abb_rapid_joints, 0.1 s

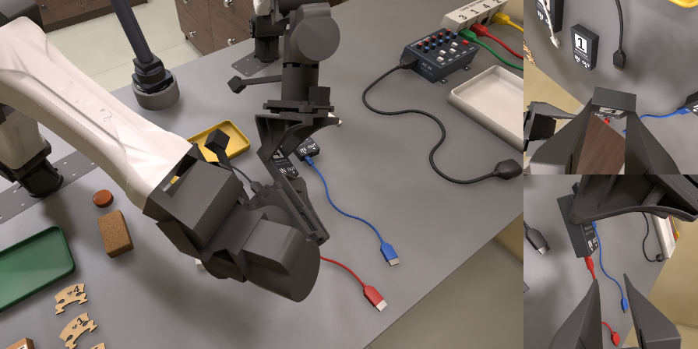R joints 17 35 82 40 38 46, 445 -18 112, 0 82 -57, 29 54 79, 32. L joints 35 3 118 18 82 39, 364 28 86, 45 -48 -75, 10 87 -49, 44. Camera 617 -242 535, -43 40 -81, 69 73 0
T_ROB_R: MoveAbsJ [17.5,35.0,81.6,39.6,38.3,45.9], vmax, fine, tool0;
T_ROB_R: g_MoveTo 32.5;
T_ROB_L: MoveAbsJ [34.6,3.4,118.4,17.7,82.2,39.2], vmax, fine, tool0;
T_ROB_L: g_MoveTo 44.3;

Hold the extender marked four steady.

T_ROB_L: MoveAbsJ [30.9,3.6,118.3,16.8,76.3,40.2], vmax, fine, tool0;
T_ROB_L: g_MoveTo 34.3;
